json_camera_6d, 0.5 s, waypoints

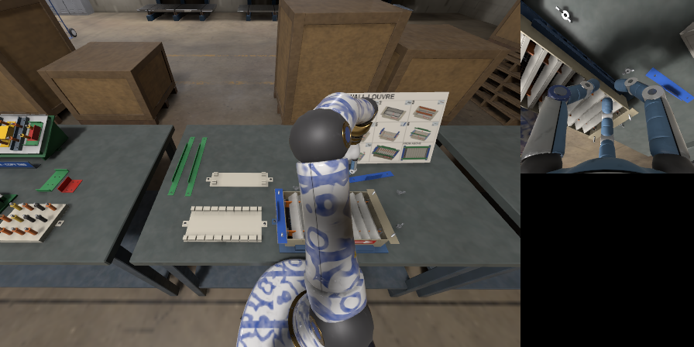R 293 -12 746, 1 66 75, 98 -17 14, 27, tips 0 -21 147, 18 10 147, -19 11 147. Base. Head 0 49. Camera 1546, 0 -66 -75
{"arm": {"position": [0.293, -0.012, 0.746], "rotation": [-0.220, -0.733, 0.643, 0.975, -0.172, 0.138], "gripper": 0.027, "thumb": [0.000, -0.021, 0.147], "index": [0.018, 0.010, 0.147], "middle": [-0.019, 0.011, 0.147]}, "base": [0.000, 0.000, 0.000], "head": [0.002, 0.851]}

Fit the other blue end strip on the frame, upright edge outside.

{"arm": {"position": [0.376, -0.055, 0.773], "rotation": [0.731, -0.518, 0.444, 0.682, 0.553, -0.478], "gripper": 0.027, "thumb": [0.000, -0.021, 0.147], "index": [0.019, 0.011, 0.147], "middle": [-0.019, 0.011, 0.146]}, "base": [0.000, 0.000, 0.000], "head": [0.003, 0.850]}
